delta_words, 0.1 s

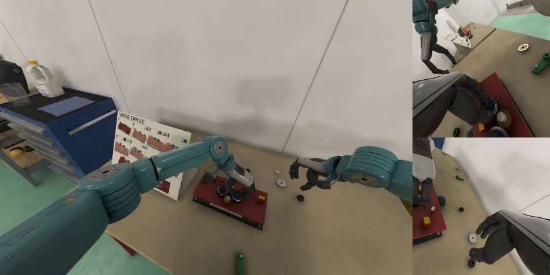R 328 439 316, 0 100 0, -11 0 99, 33, tips 15 23 124, 24 71 125, 6 70 125. L 121 500 309, 0 100 0, -98 0 22, 31, tips 16 -23 125, 24 -69 126, 7 -69 126. Base. Camera 601, 0 61 79, 100 0 0

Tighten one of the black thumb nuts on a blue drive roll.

R left 21 away 1 ccw 3 open 2t500500500i500501500m500501500 L up 2 open 2t500501500i500499500m500498500
